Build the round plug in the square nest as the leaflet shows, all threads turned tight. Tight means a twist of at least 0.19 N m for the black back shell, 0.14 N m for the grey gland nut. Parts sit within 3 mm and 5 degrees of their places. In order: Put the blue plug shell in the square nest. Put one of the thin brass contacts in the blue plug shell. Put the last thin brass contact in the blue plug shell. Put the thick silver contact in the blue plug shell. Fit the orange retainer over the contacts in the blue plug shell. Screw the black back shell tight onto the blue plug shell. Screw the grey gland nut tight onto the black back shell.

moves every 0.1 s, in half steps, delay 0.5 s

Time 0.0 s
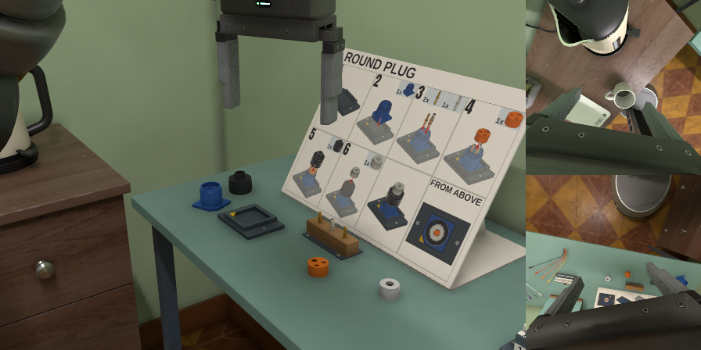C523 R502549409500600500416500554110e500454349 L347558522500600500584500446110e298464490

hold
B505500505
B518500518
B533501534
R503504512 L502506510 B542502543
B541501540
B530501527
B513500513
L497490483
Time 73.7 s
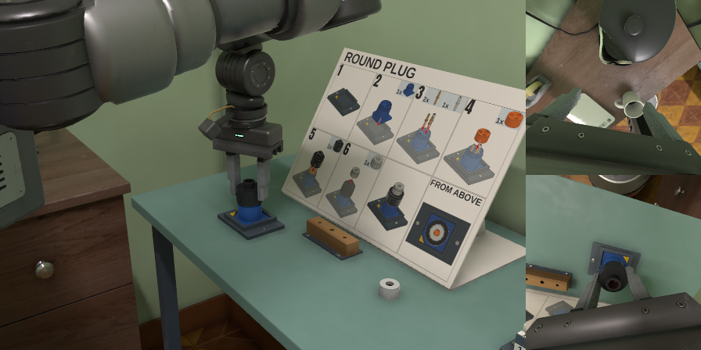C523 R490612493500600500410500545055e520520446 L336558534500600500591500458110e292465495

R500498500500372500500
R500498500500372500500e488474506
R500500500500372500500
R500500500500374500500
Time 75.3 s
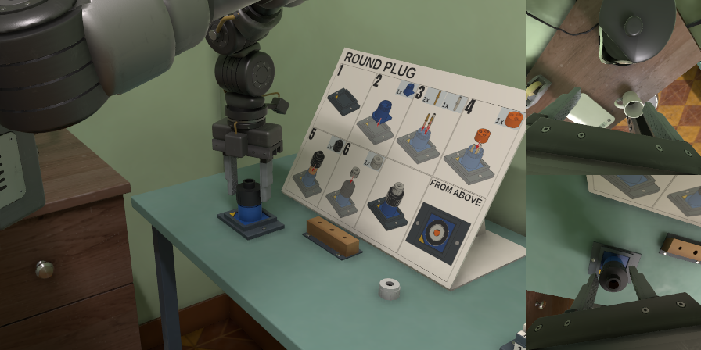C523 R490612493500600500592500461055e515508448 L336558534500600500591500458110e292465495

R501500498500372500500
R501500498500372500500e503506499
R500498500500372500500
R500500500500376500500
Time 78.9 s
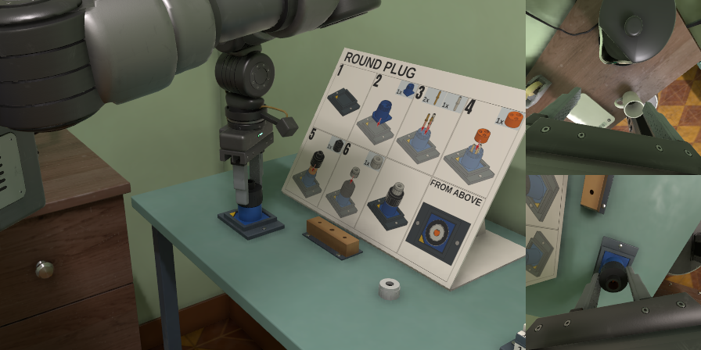C523 R491612493501600500448501415044e519519446 L336558534500600500591500458110e292465495

R500502500500602500500
R500502500500576500500
R500502500500542500500
hold
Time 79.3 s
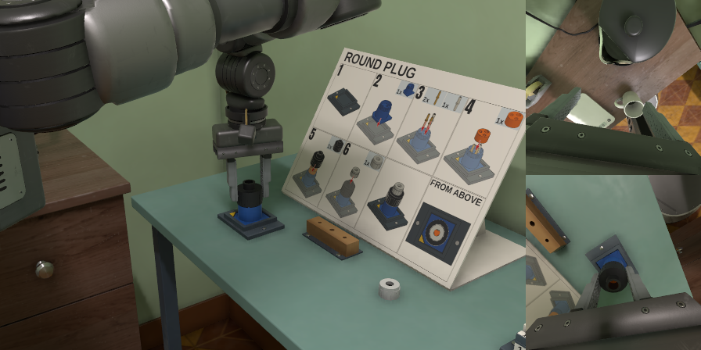C523 R490612493500600500401500486044e520519446 L336558534500600500591500458110e292465495

hold
hold
R500502500500498500511
R500502500500494500500
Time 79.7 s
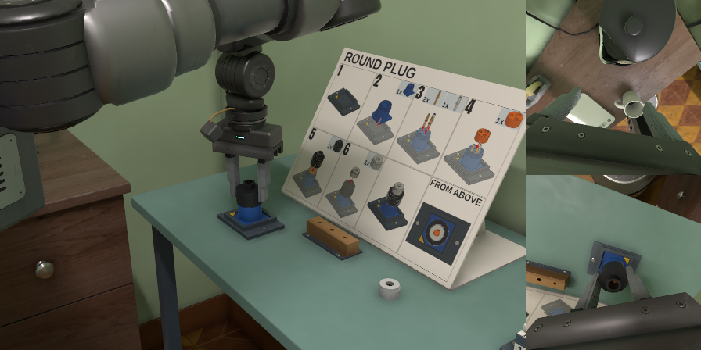C523 R490612493500600500413500550044e520520446 L336558534500600500591500458110e292465495

R500502500500474500500
R500500500500448500500e496486503
R500498500500418500500
R500498500500396500500
R501500498500384500500e491476505
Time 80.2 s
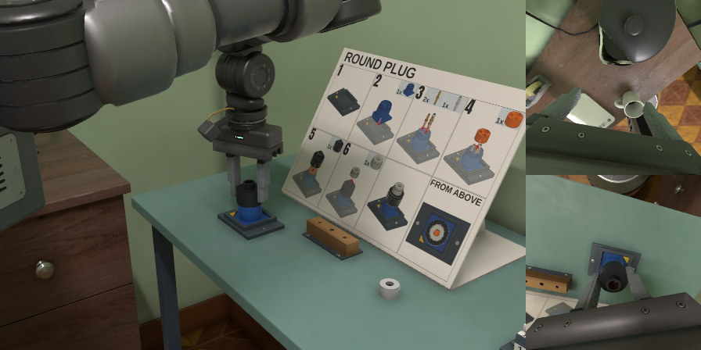C523 R490612493500600500413500550054e520520446 L336558534500600500591500458110e292465495

R500498500500380500500
R500498500500380500500
R498500499500380500500
R500500500500380500500e488478507
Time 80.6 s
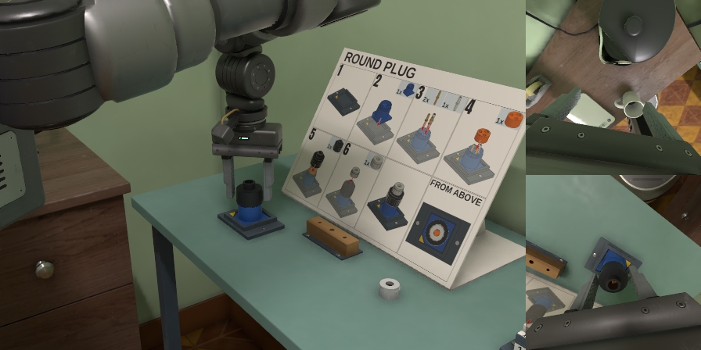C523 R490612493500600500400500502055e519517446 L336558534500600500591500458110e292464495

R500500500500380500500
R500498500500380500500
R501500498500380500500e497492501
R500498500500380500500
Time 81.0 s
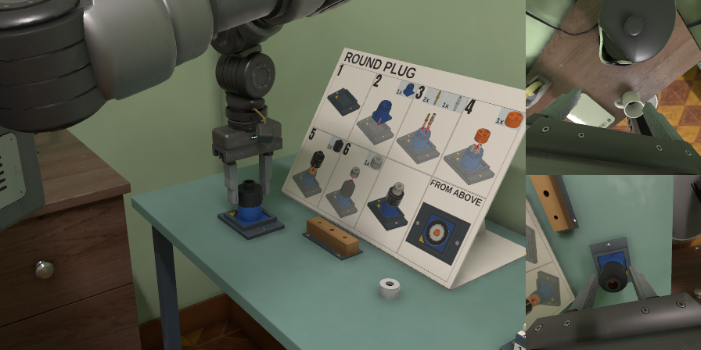C523 R490612493500600500423500436055e518514447 L336558534500600500591500458110e292465495

R502500501500380500500e503504499
R500500500500380500500
R500502500500382500500e504502497
R500500500500380500500
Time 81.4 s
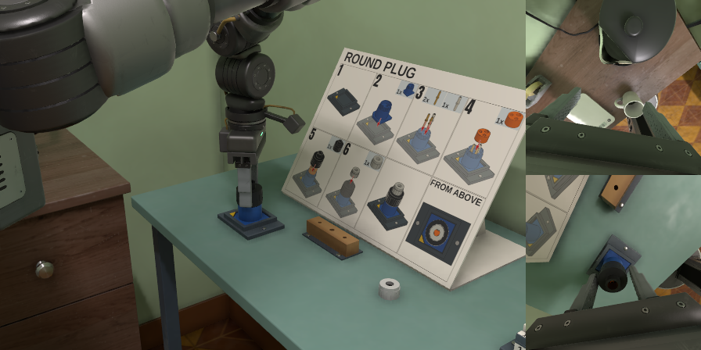C523 R490612493500600500505500400055e516509448 L336558534500600500591500458110e292465495

R500500500500384500500e501496498
R500498500500402500500e504502497
R500500500500428500460
R500500500500460500460
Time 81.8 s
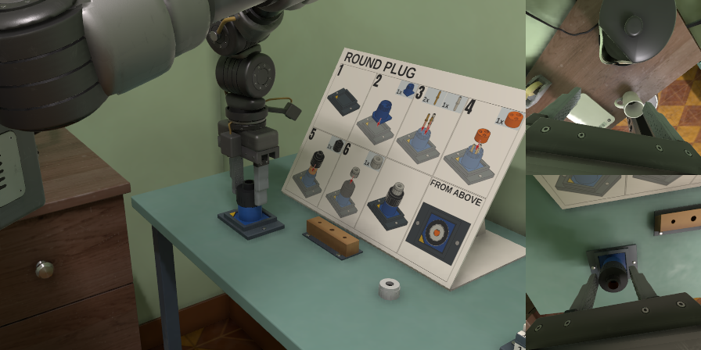C523 R490612493500600500570500428055e516509448 L336558534500600500591500458110e292464495

R500500500500484500460
R500500500500496500490
R500500500500504500490
R500500500500524500490
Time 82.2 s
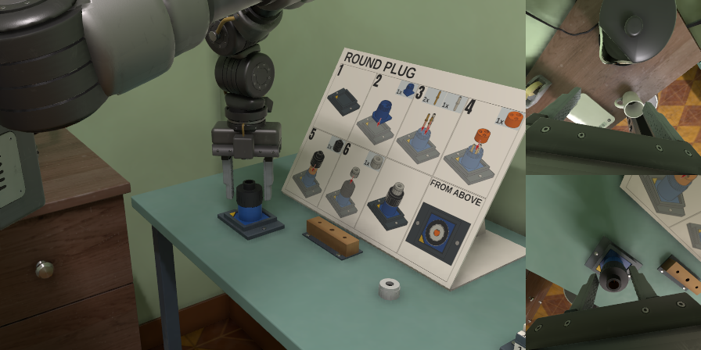C523 R490612493500600500600500493055e515509448 L336558534500600500591500458110e292465495

R500500500500550500500
R500500500502582501500
R500500500502608501500
R500500500500622500500
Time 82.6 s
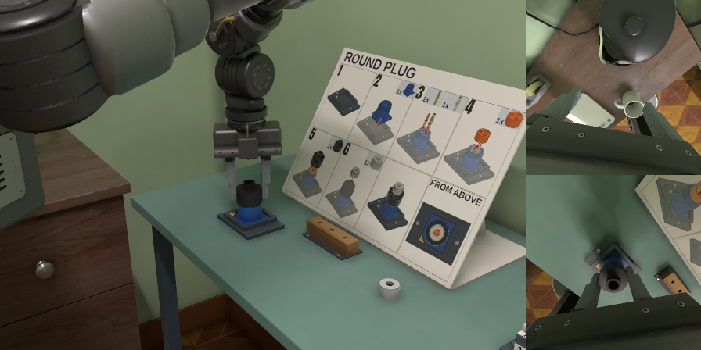C523 R490612493500600500600500505044e515509448 L336558534500600500591500458110e292465495

R500500500500624500500
R500500500500624500500
R500500500500624500500e506518496
R500500500500626500500
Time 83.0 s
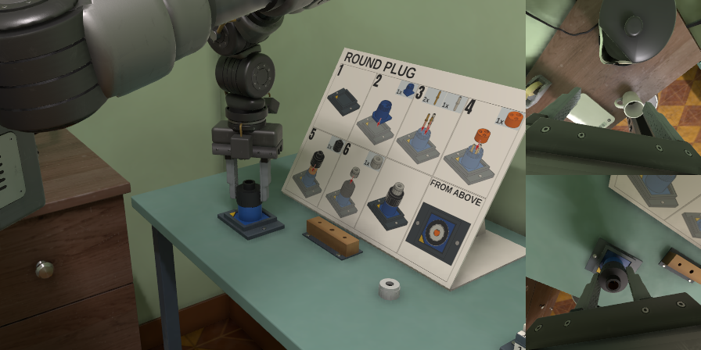C523 R491612493500600500590500455044e517513447 L336558534500600500591500458110e292465495

R500500500500626500500e506512496
R500500500500626500500e500502500
R500500500500624500500
R500500500500626500500e500500500
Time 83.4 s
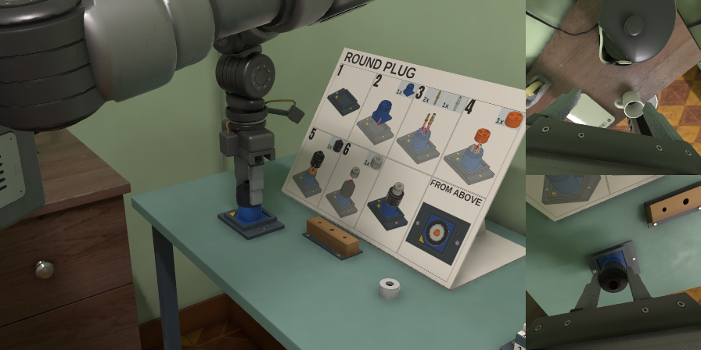C523 R490612493500600500536500407044e519517446 L336558534500600500591500458110e292465495

R500500500500622500500e500498500
R500500500500604500500
R500500500500584500500
R500500500500564500500e497492501
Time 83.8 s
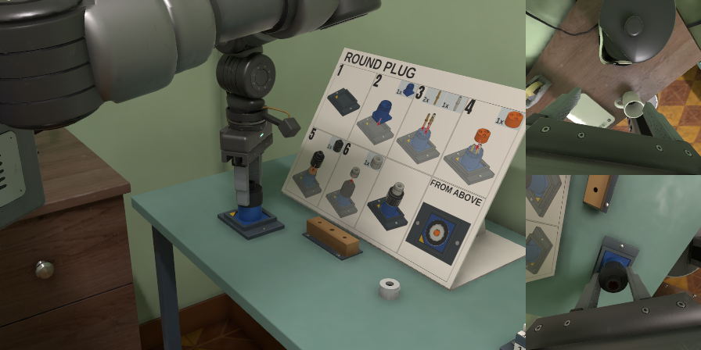C523 R490613494500600500443500418044e520519446 L336559534500600500591500458110e292465495

R501500498500552500500
R499500497500542500500
R500500500500534500500
R500500500500528500500
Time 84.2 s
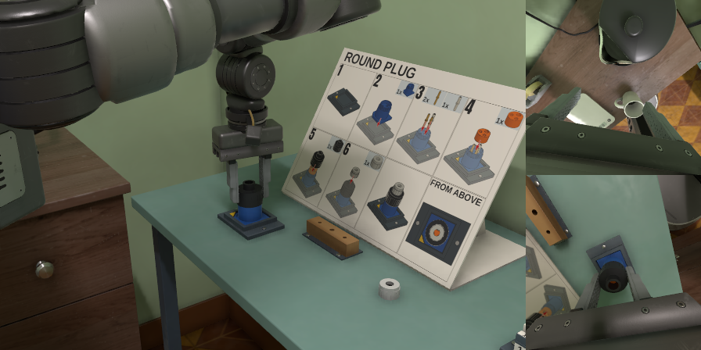C523 R490613494500600500405500470044e520519446 L336558534500600500591500458110e292464495

R500500500500524500500e499500502
hold
hold
hold
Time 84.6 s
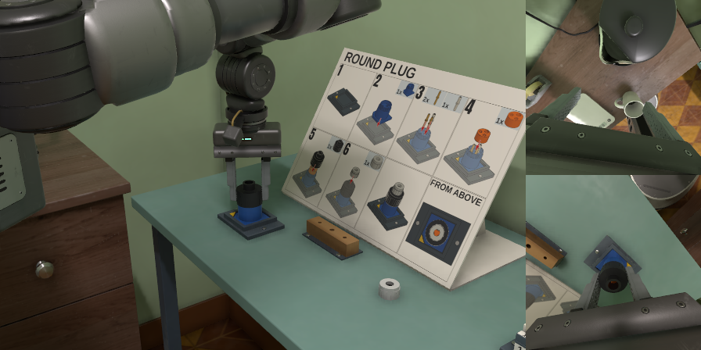C523 R490613494500600500400500503044e520519446 L336558535500600500591500458110e292465495

hold
R500500500500502500511
hold
hold
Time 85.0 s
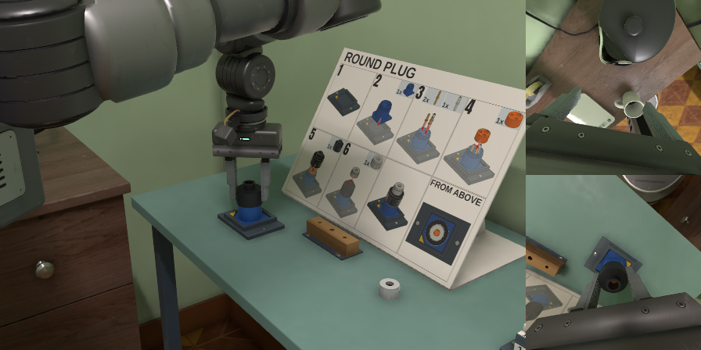C523 R490613494500600500401500515044e520519446 L336558534500600500591500458110e292464495

hold
hold
hold
R499496497
R499492497
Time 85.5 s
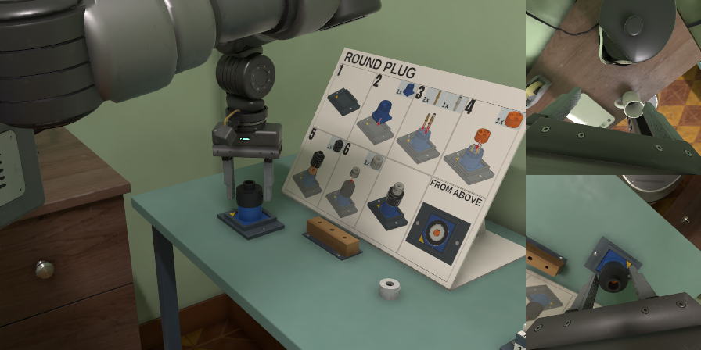C523 R491613494500600500401500516055e520519446 L336558534500600500591500458110e292464495

R500486500
R502480501
R500472500
R501468498e497464496
R503466495500496500500e495454496
R510466489500488500500e501458489
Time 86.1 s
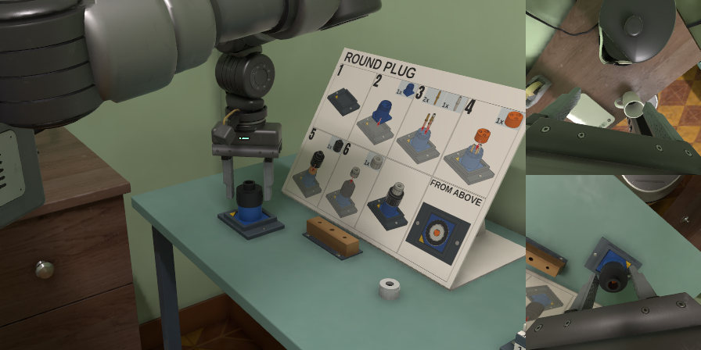C523 R490612493500600500401500516055e520519446 L336558534500600500591500458110e292464495

R523474475500474500500
R538486458500456500493
R557498436497436501500
R570506423497420501500
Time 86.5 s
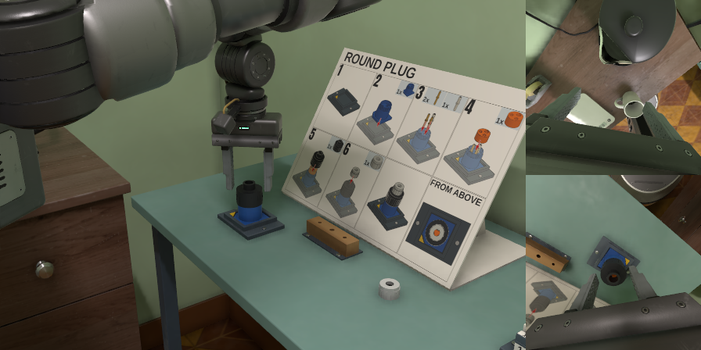C523 R491607493500600500401500516055e520515445 L336559534500600500591500458110e292464495

R580512412500408500500e555492413
R584514407500400500500
R586516403500398500500
R583516404500398500500
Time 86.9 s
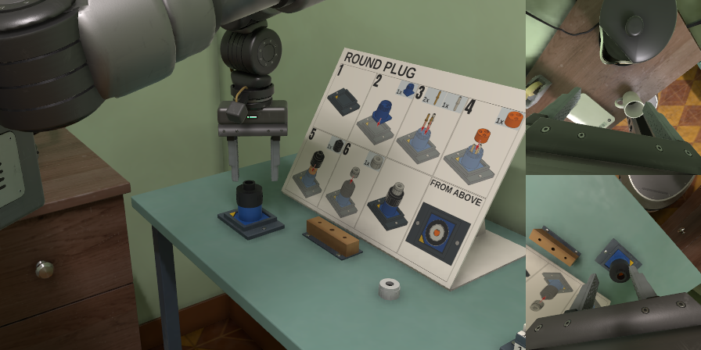C523 R494602489500600501400500499055e523509440 L336559535500600500591500458110e292465495

R586518403500398500500e545526386
R585518405500398500500
R581524408500402500500
R575530416500410500500e519536403
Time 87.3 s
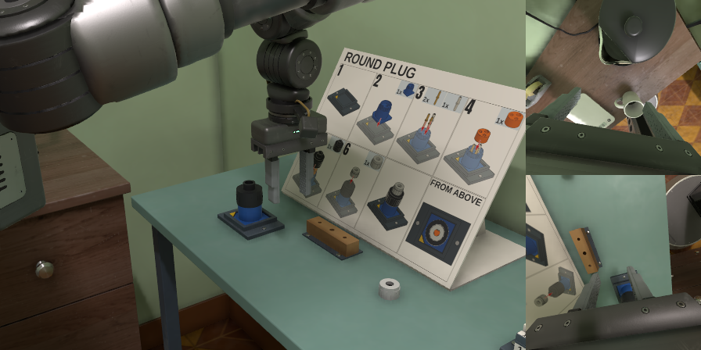C523 R509604472500600500418500442048e534507423 L336559534500600500591500458110e292465495

R562532430499424497500e514536420
R548532445499442497500e508534442
R531526468501462498500e504526464
R517522484500480500500e502522481
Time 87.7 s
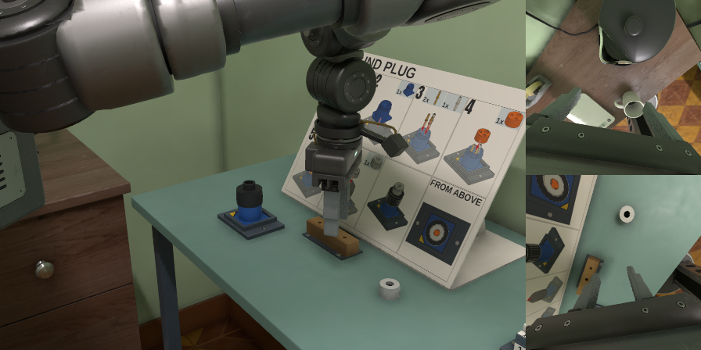C523 R528608450499600500482500402048e543513395 L336558534500600500591500458110e292464495

R505514494500492500500
hold
hold
R500500500
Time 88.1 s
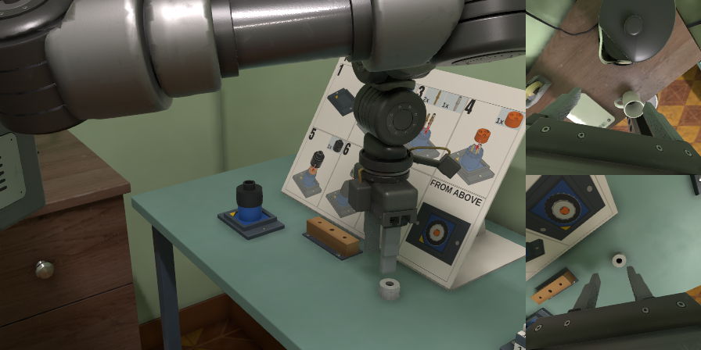C523 R539614437500600500529500404048e545519382 L336558534500600500591500458110e292465495

hold
hold
R499506502
R501512503
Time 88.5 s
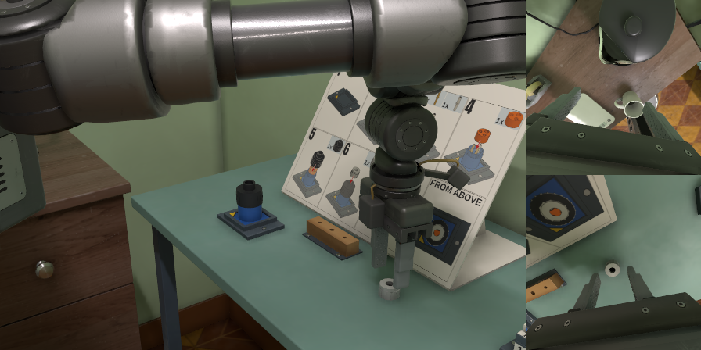C523 R541617436500600500535500406048e545521381 L336558534500600500591500458110e292465495

R502522501
R502530501
R502530501e502520505
R500524500e502518501
Re501510498
R500504500
